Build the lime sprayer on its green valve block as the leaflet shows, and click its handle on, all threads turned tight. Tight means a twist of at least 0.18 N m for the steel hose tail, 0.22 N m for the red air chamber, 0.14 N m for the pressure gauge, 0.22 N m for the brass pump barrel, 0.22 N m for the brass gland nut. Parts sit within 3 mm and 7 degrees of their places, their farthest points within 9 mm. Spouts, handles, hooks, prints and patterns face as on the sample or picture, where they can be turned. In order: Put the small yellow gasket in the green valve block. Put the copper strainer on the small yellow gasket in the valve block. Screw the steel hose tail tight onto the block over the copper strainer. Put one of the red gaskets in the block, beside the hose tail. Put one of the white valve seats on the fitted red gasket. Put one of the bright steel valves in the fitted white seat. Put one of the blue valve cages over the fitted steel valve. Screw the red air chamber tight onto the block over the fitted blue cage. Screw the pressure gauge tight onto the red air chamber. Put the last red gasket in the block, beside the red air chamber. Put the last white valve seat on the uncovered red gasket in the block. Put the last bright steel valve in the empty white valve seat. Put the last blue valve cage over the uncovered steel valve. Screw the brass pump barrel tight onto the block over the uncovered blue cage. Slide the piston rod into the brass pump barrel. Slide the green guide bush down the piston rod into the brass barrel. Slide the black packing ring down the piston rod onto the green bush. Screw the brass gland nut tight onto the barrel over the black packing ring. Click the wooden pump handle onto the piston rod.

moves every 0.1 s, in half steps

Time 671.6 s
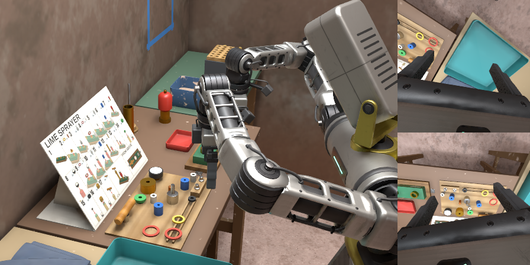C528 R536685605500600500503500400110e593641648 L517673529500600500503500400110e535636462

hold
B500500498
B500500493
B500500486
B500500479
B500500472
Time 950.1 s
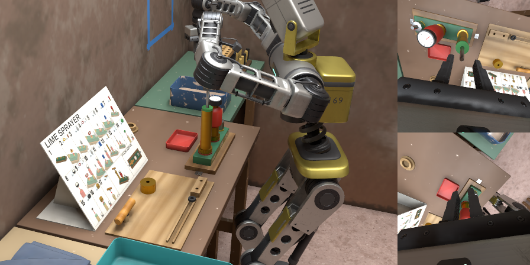C528 R512682742500600500589500545018e564650787 L519678670500600500468500405038e518634598

L488510436500468500500e512498436
L487538423500464500500
L488558426500462500500
L489572434500462500500
L489576439498460499500
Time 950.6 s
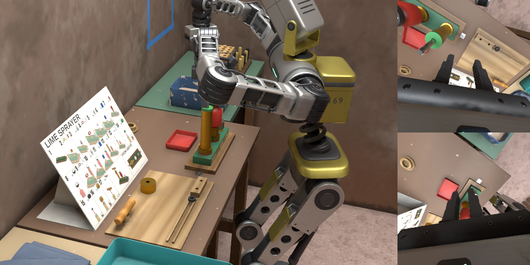C528 R512682742500600500589500545018e564650787 L516687651499600500501500400038e521639579

L489574439498460499500
L490574437500460500500
L490574437500460500500
L490574437500462500500
L489574439500462500500
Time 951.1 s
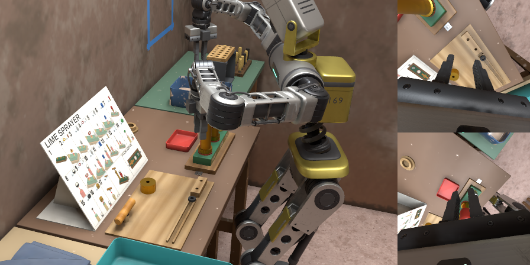C528 R512682742500600500589500545018e564650787 L513707635500600500537500407038e527650564

L489572439500460500500
L489572439500460500500e534530453
L490574437500462500500e534528460
L490574437500462500500
L489572439500460500500
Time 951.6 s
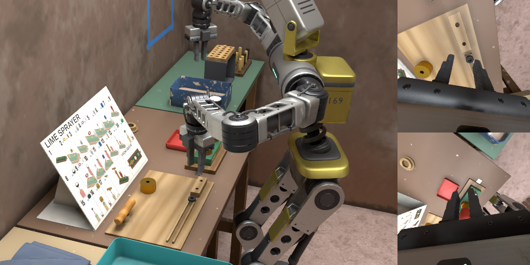C528 R512682742500600500589500545018e564650787 L510727618500600500568500426038e536659552

R500498500 L491562447499466502500
L493548458499474502500
L495530473500484500500
hold
L498502499500498500500
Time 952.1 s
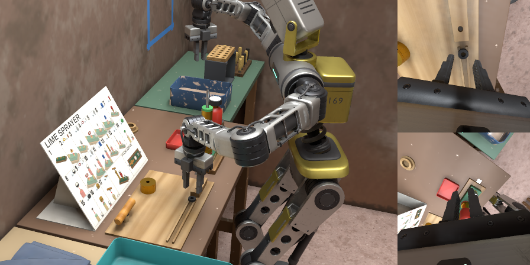C528 R512682742500600500589500545018e564650787 L508738609500600500581500442038e541664547

hold
hold
L500522500
L500544500
L500548500
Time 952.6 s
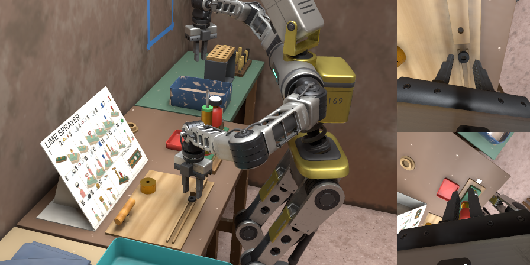C528 R512682742500600500589500545018e564650787 L508744609500600500582500442038e540666548

L500536500
L500520500
L500508500
hold
L500500500500500500474
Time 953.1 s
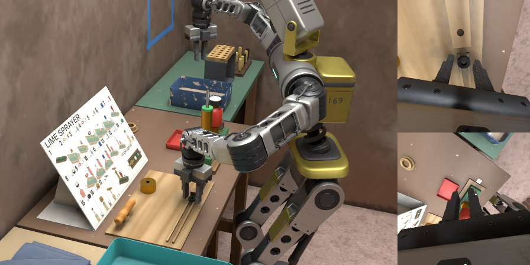C528 R512682742500600500589500545018e564650787 L508748609500600500582500442038e540669549

hold
hold
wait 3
L500492500
L499482502e497484501
L501460513
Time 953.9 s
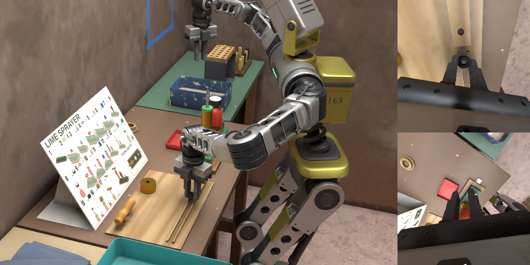C528 R512682742500600500589500545018e564650787 L508745609500600500582500442022e540667549

L505438527500498500500
L506424546500496500500
L510418563500496500500
L513416570498496499500
L512416571498496499500
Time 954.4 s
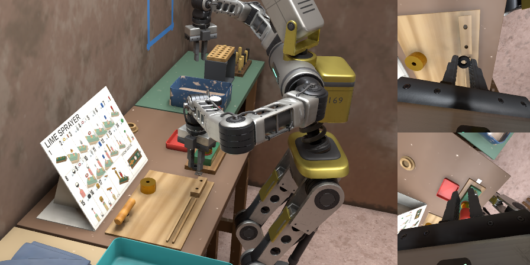C528 R512682742500600500589500545018e564650787 L510726622500600500583500445022e533660554

L512416571500496500500e460458548
L510416570500496500500e464452550
L510416570501494498500e468448555
L512418571e471452557
L512416571500496500500
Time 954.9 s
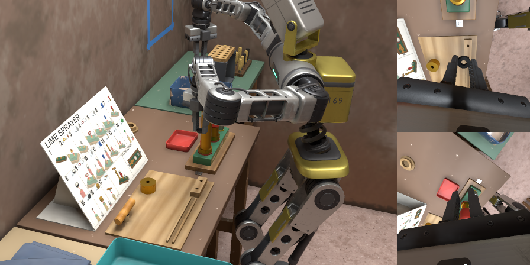C528 R512682742500600500589500545018e564650787 L514702642500600500586500448022e524647569

L510416570500496500500
L510416570502494501500
L510418570
L511422569500496500500
L511430566500496500500
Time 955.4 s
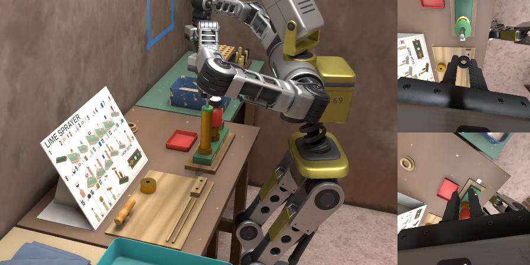C528 R512682742500600500589500545018e564650787 L517680661500600500588500452022e520635588

L509452557
L507476545500498500500
L504492524
hold
hold
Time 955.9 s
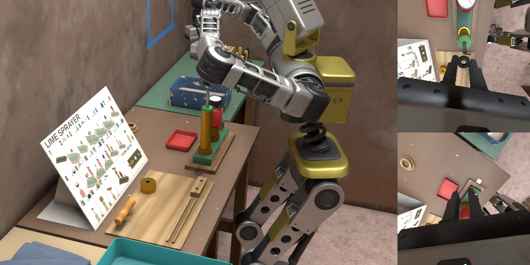C528 R512682742500600500589500545018e564650787 L518675669500600499588500453022e520631597

hold
L503506507
L506510513
L506514513
L503516507
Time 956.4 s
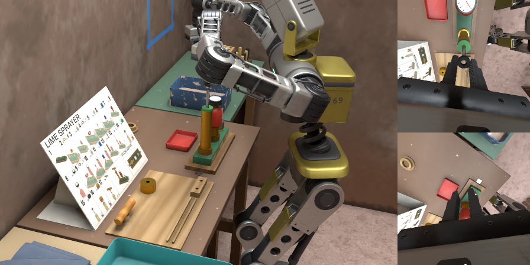C528 R512682742500600500589500545018e564650787 L519677671500600500588500453022e520631599

L502522501
L500530500
L498548499
L498564499
L500572500e490528496
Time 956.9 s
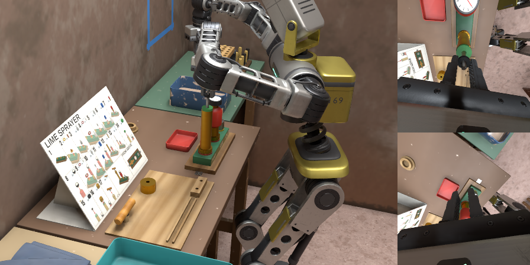C528 R513682742500600500589500545018e564650787 L519688671500600500588500453022e518636599

L500568500
L501552498
L501538498
L500530500
L500528500
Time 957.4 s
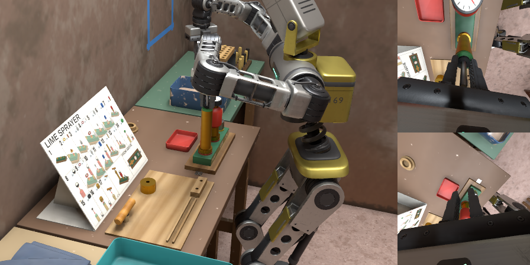C528 R513681742500600500589500545018e564650787 L519697671499600500588501453023e517640598

L500530500
hold
hold
L500514500
L500504500500500500510
L500500500
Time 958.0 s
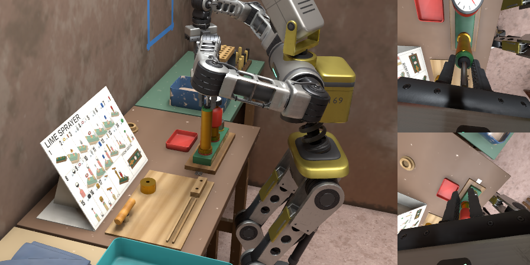C528 R512682742500600500589500545018e564650787 L519697671500600500589500454032e517640599

hold
hold
L500496500
L500474500
L500446500
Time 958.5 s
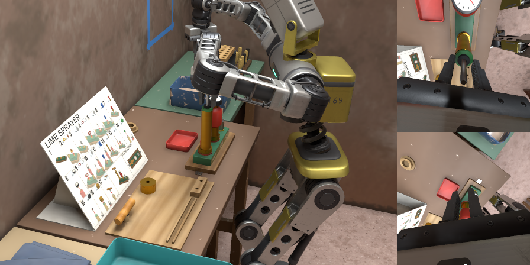C528 R512682742500600500589500545018e564650787 L519693671500600500588500453032e517639598

L500420500
L498410499500500500532
L496428495
L490462489
L476500478
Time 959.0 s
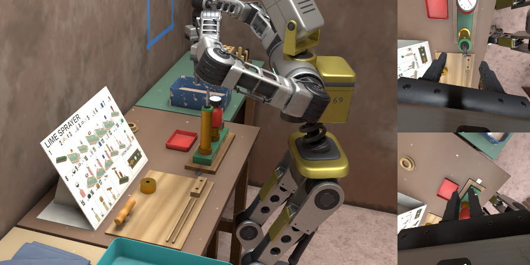C528 R512682742500600500589500545018e564650787 L517677669500600500588500453064e519632598

L465530466
L455554455e497530456
L449568449e498536451
L449574446
L447574445
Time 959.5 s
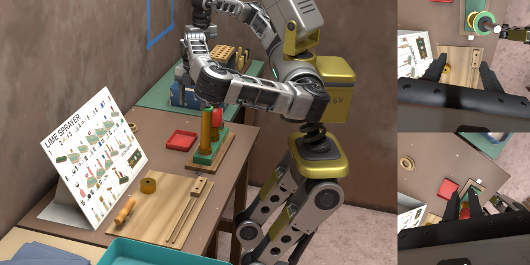C528 R512682742500600500589500545018e564650787 L506690658500600500588500453064e519640587

L447574445
L446574447
L449574446
L447572445
L446572447
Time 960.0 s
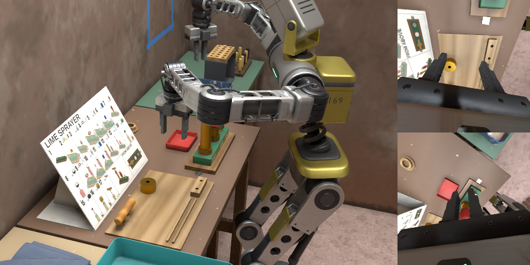C528 R512682742500600500589500545018e564650787 L491712642500600500588500453064e520652577

L446572447e507534478
L447574445e505530484
L449572446
L451568450
L453562454
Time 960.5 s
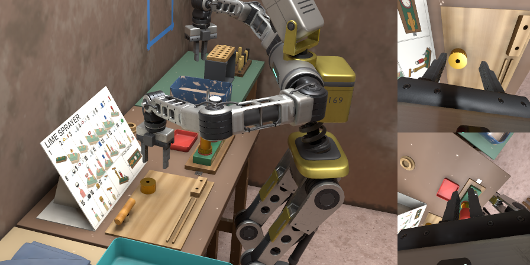C528 R512682742500600500589500545018e564650787 L477731629500600500588500453064e521661573

L463548465
L475534475
L489516488
hold
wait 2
L500500500
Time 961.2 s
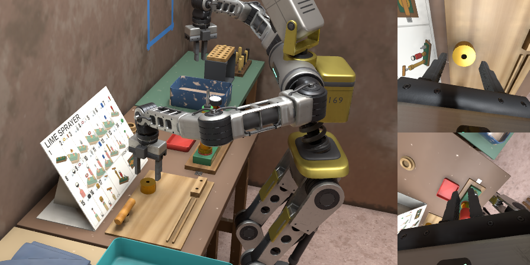C528 R512682742500600500589500545018e564650787 L472737624500600500588500453064e521665573

L500504500
L500522500
L502540501
L502548501
L500542500
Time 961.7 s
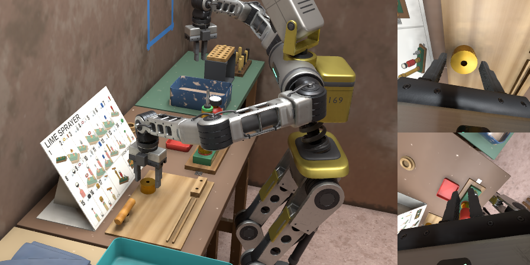C528 R512682742500600500589500545018e564650787 L473745624500600500588500453064e521669574

L501526498
hold
hold
L500500500500500500473
hold
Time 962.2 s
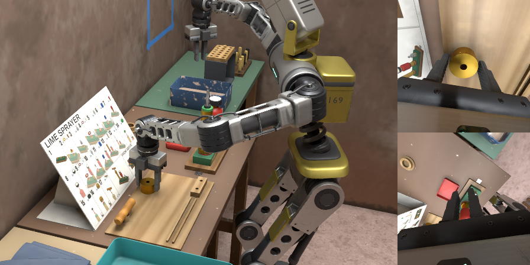C528 R512682742500600500589500545018e564650787 L473747624500600500588500453048e521671575

hold
hold
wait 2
L499492502
L501482503
L508456510e500474493
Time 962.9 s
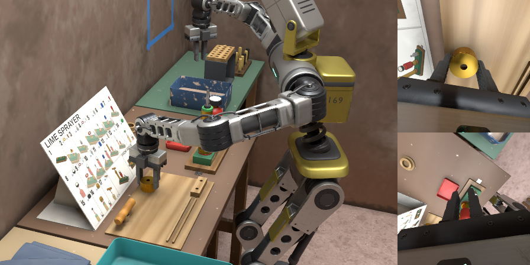C528 R512682742500600500589500545018e564650787 L473745625500600500588500453049e521670575

L520434517e498462492
L534418533e501456491
L545414545e498452496
Re503496499 L551410551
L553412550
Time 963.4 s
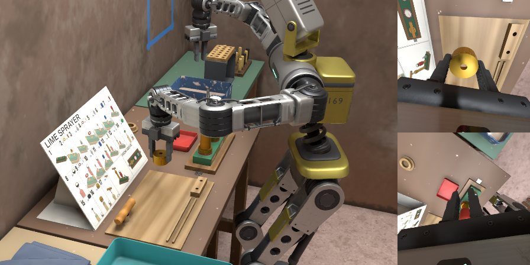C528 R512682742500600500589500545018e564650787 L483723634500600500588500453049e521659573

L551410551
L552414549
L552412549
L552412549
L552412549
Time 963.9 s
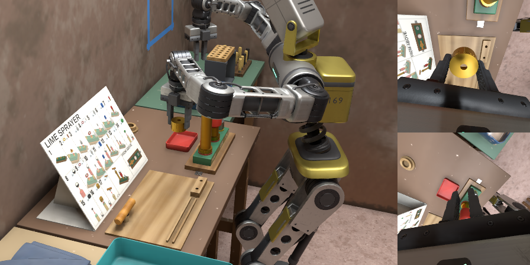C528 R512682742500600500589500545018e564649787 L497700647500600500588500453049e520647578

L551412551
L551414551
L552414549e504444543
L550418548
L548426547
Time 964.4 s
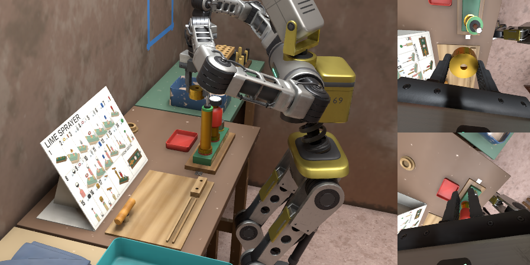C528 R512682742500600500589500545018e564649787 L511677660500600500588500453049e520634588

L541450540
L530472531
L515490517
L506496506
hold
hold
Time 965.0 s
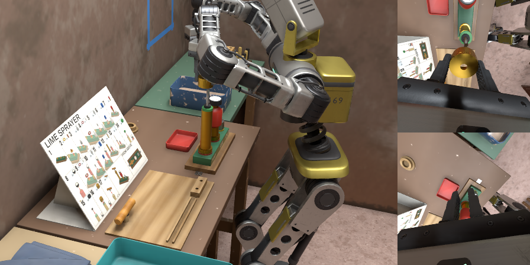C528 R512682742500600500589500545018e564649787 L516672666500600500588500453049e521629595

L509504515
L515510528
L513512527
L506516513
L502534504
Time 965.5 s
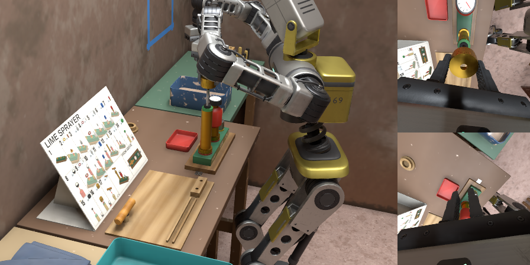C528 R512682742500600500589500545018e564649787 L519675671500600500588500453049e520630599

L500552500
L500556500
L500552500
L500554500
L500554500
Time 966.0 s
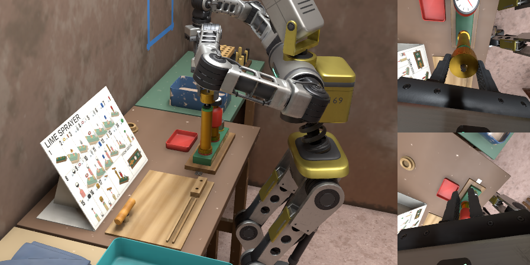C528 R512682742500600500589500545018e564649787 L519689671500600500589500453049e518637598

L501546498
L500532500
L500516500
hold
hold
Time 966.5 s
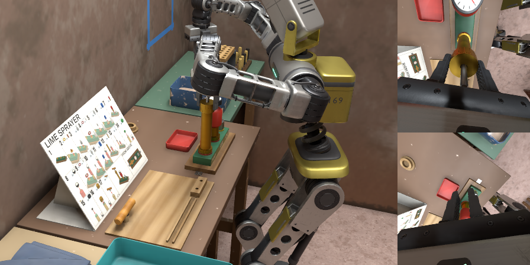C528 R512682742500600500589500545018e564649787 L519697671500600500588500453049e517640598

L501502498500546500500e500502500
L501502498500590500500
L501502498500610500500
L501502498500612500500
L501502498500614500500
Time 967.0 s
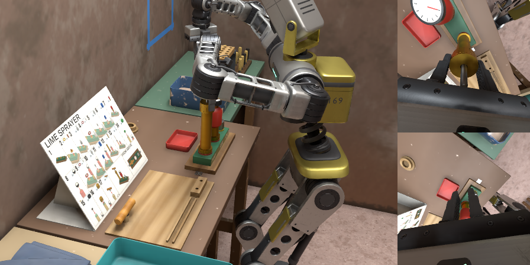C528 R512682742500600500589500545018e564649787 L519697671500600500536500407049e516643598

L501502498500614500500e497512501
L501502498500612500500
L501502498500612500500
L501502498500612500500
L501502498500614500500
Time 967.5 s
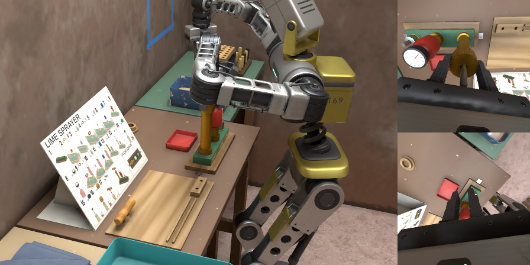C528 R512682742500600500589500545018e564649787 L519697671500600500440500420049e515648599

L501502498500614500500
L501502498500612500500e498510499
L501502498500612500500
L501502498500612500500
L501502498500612500500
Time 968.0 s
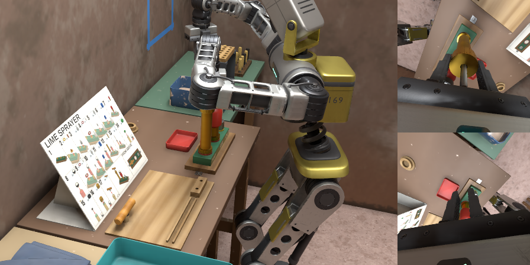C528 R512682742500600500589500545018e564649787 L519697671500600500400500499049e514651599

L501502498500614500500
L501502498500614500500e499508497
L499502497500612500500
L499502497500612500500
L499502497500612500500
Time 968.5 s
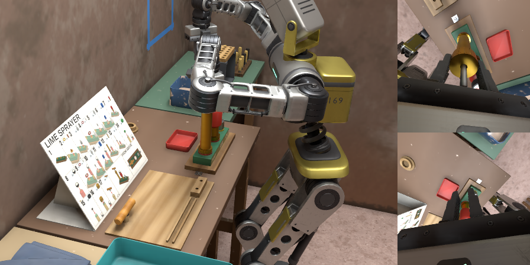C528 R513682742500600500589500545018e564649787 L519697671500600500455500589049e514654600

L501502498500614500500
L501502498500614500500e499506497
L501502498500612500500
L501502498500612500500e502484494
L501502498500612500500
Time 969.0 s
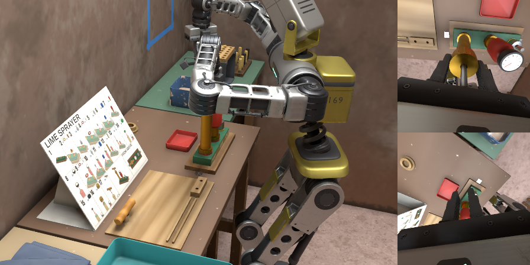C528 R512682742500600500589500545018e564649787 L519697671500600500552500585049e514654600

L501502498500612500500e501492498
L500502500500612500500
L500502500500606500500
L501502498500568500500
L501502498500526500500
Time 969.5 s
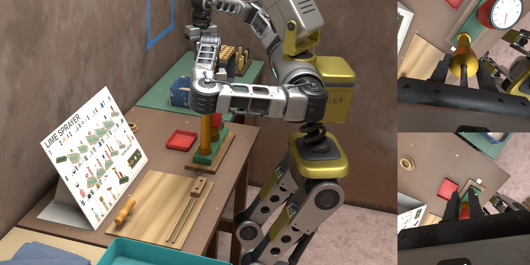C528 R512682742500600500589500545018e564649787 L519697671500600500599500513049e514654600

hold
hold
L500504500500500500510
L500504500500500500508
hold
